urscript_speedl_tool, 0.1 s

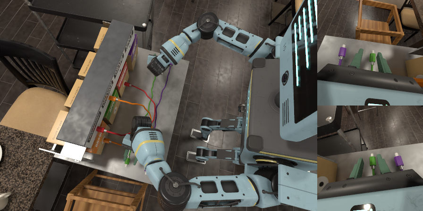R 78 869 621, 13 63 76, 99 0 -17, 40. L -61 856 15, -24 66 -71, -94 2 33, 40. Base. Camera 1717, 8 94 33, 100 -9 0

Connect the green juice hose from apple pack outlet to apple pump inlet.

speedl(in_tool([0.000, 0.000, 0.000, 0.00, 0.00, 0.00]), a=5) # right
rq_move(163) # right
speedl(in_tool([-0.019, 0.043, 0.032, 0.04, 0.00, -0.04]), a=5) # left
rq_move(162) # left
set_base([0.000, 0.000, 0.00])
